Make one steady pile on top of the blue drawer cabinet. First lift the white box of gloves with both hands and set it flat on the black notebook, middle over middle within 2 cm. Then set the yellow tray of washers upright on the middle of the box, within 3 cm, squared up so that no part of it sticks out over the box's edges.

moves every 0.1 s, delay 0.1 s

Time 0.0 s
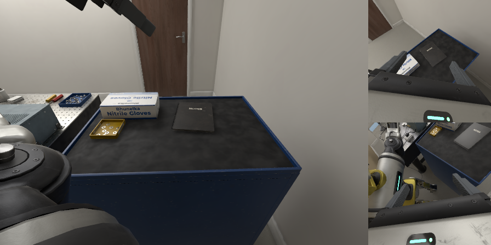C534 R551512270432566534555514582110e614528209 L476502346550558564563527427110e400524311

hold
L499502501499499500500
L497506502499498500500
L490515504497495500500e489504484
L482526508494491500500e480499465
L476534511492487499500
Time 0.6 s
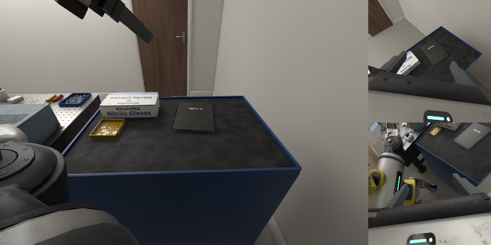C535 R551512270432566534555514582110e614528209 L473507348546561565567524430110e398525308

L474540512490486499500
L472543513489485500500
L471543513490484500500
L472543512490484500500
L472543512490484499500
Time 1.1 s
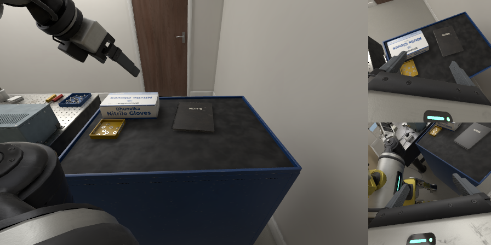C534 R551512270432566534555514582110e614528209 L458530355528572563585512448110e389525288

L472544513489484499500
L472543512489485500500
L472543512490485500500e500498497
L471543511490484500500
L473542511490484500500
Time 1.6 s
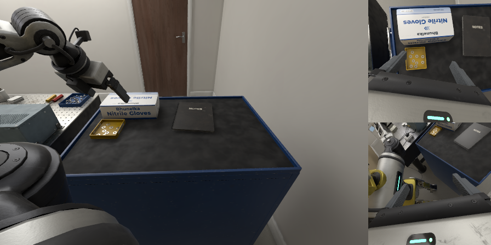C534 R551512270432566534555514582110e614528209 L442555362512584553597503474110e388524281

L474542511490485500500
L478540510491486500500
L485535507492488500500
L493526504494491500500e503503514
L498514502497495500500
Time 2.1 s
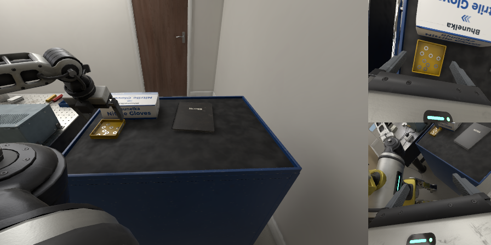C535 R551512270432566534555514582110e614528209 L431576367500592539600500500110e389522286

L500505501499498500500
L500501500
hold
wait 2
L500501500500501500500
L501504501500502500500
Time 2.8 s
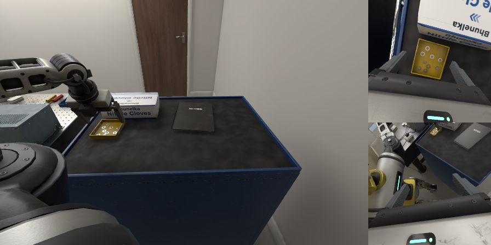C534 R551512270432566534555514582110e614528209 L431579367499593537600500503110e390523288

L501508501500503499500
L502512501500503499500
L501514501500502500500
L501513500
L500508500
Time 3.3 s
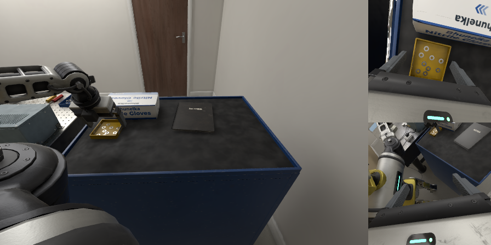C534 R551512270432566534555514582110e614528209 L431584368501593537600500499110e390523289

L500504500
hold
hold
L500500500500500500493
hold
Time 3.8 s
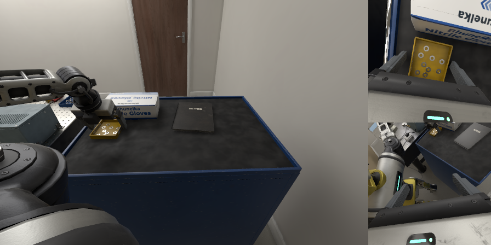C534 R551512270432566534555514582110e614528209 L431586368501593537600500499110e390523289

L500500500500500500493
hold
L500500500500500500493
hold
L500500500500500500496
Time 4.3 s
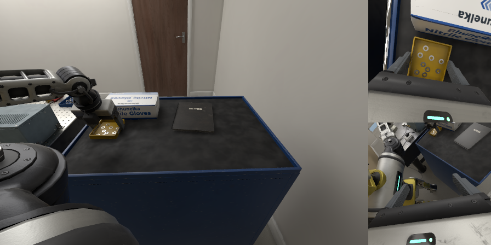C534 R551512270432566534555514582110e614528209 L431586368501593537600500499090e390523289

hold
L500499500500500500495
L500498500
L500496500
L500491500
L500487500
L500490500
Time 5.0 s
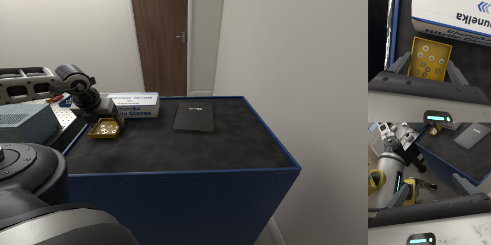C535 R551512270432566534555514582110e614528209 L431584368501593537600500499090e390523289

L500495500
L500497500
hold
hold
hold
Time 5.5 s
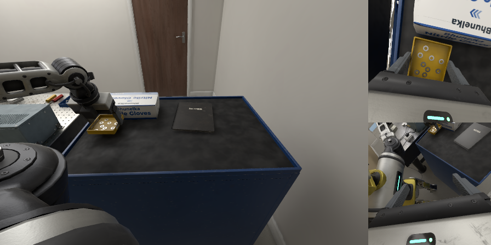C534 R551512270432566534555514582110e614528209 L431581368501593537600500499090e390522289

L500497500
L500490500
L500476500
L501464499e500502500
L508464497
L517471495
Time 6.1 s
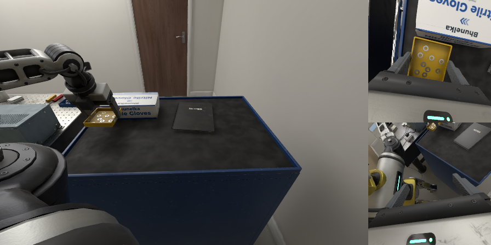C534 R551512270432566534555514582110e614528209 L432571368501593537600500499090e390522288

L530487491
L541501487
L547509485
L548511485
L548511484
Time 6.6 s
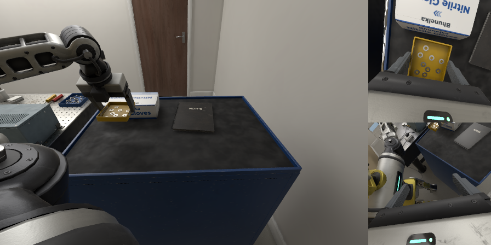C534 R551512270432566534555514582110e614528209 L449565362500593538600500499090e393522297

L548511484
L548511485
L548511485500501500500
L548511484
L548511484
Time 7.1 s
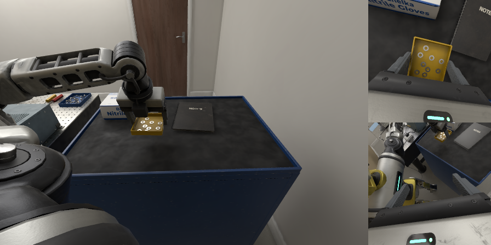C534 R551512270432566534555514582110e614528209 L476571353501593537600500498090e406530319

L549511485e549524537
L549511485
L547511485
L545512485e550511519
L538513487e541500513
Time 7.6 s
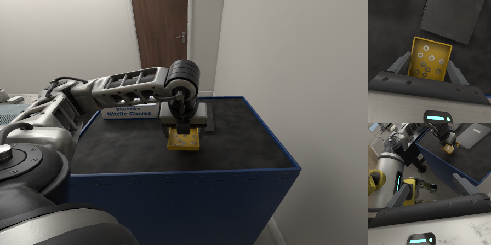C534 R551513270432566534555514582110e614528209 L502578344500593537600500498090e433544337

L529513491e529499508
L516513494e516503503
L506512497e506505500
L502508499e500502500
L501504500
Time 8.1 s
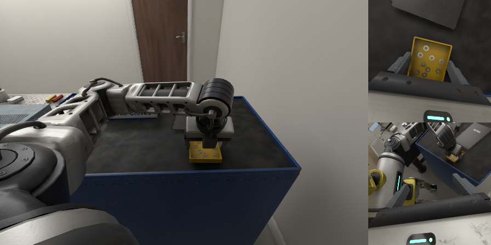C535 R551512270432566534555514582110e614528209 L516585340501593538600500498090e448546341

hold
hold
hold
L499500500500500500521
hold
L500500500
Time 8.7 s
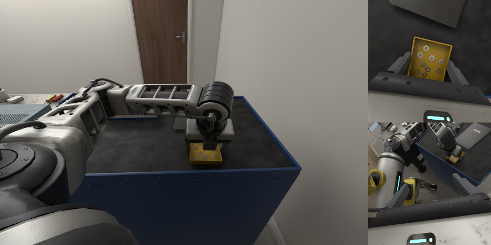C534 R551512270432566534555514582110e614528209 L516586340501593537600500498091e447545341

hold
L500499500
L500496500
L500490500
L500483500e501487502
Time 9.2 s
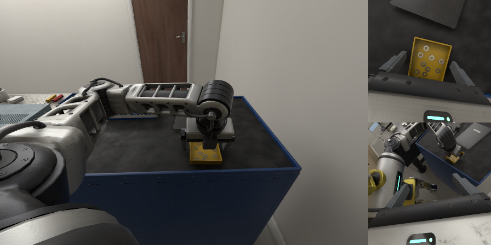C534 R551512270432566534555514582110e614528209 L516585340501593537600500498110e448545341

L500483500e501483502
L500489500e501487501
L500495500e501494500
Le501497500
L500500500
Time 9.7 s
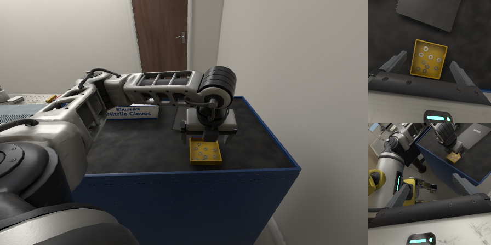C534 R551513270432566534555514582110e614529209 L516579340501593537600500498110e448540342

hold
hold
L496499503
L491498507501499500500
L480494516501497500500
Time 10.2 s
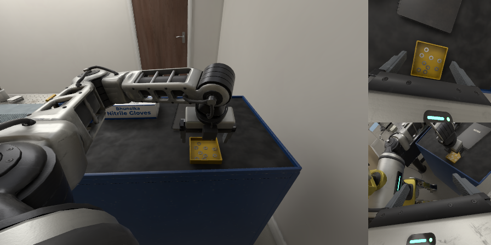C534 R551512270432566534555514582110e614528209 L515578341501593538600500498110e447538342

L470491526502496500500
L463489532502496500500
L460488534502495500500
L458487535502495501500
L458487535502495501500
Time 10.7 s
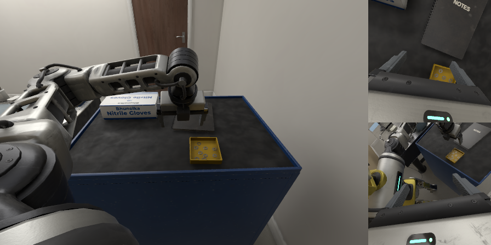C534 R551512270432565534555514582110e614528209 L496572356498591541600500506110e429536336

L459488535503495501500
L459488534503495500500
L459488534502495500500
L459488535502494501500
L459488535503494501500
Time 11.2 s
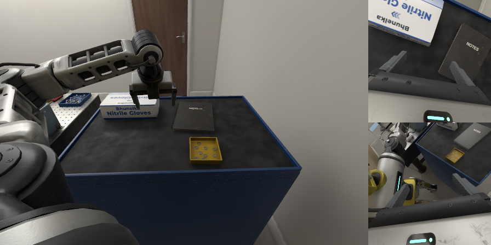C534 R551512270432566534555514582110e614528209 L473565376493590544599500516110e413534326

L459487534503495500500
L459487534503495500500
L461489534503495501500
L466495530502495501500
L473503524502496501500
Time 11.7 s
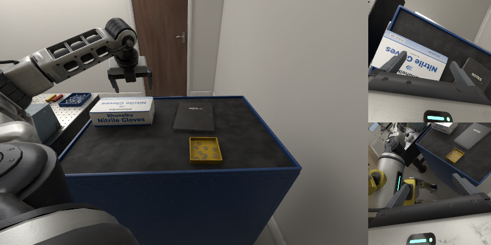C534 R551512270432566534555514582110e614528209 L451559395488588547597500526110e408532322

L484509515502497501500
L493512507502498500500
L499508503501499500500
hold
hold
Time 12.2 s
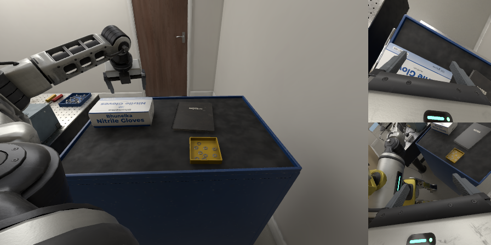C534 R551512270432566534555514582110e614528209 L445563401485586548596500530110e408533321

hold
L499499496
L498497490500501500500
L495492478500503500500
L492489468500505500500e480498477
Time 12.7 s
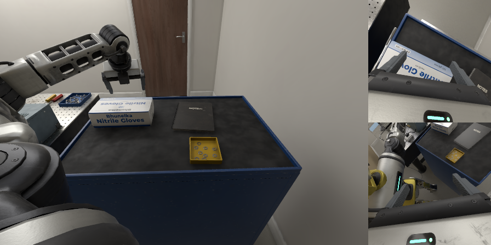C535 R551512270432566534555514582110e614528209 L444562398486586548596500528110e406532320

L492496471500506500500e481500477
L494507482499505500500
L498511493499504500500
L499509499
L500504500
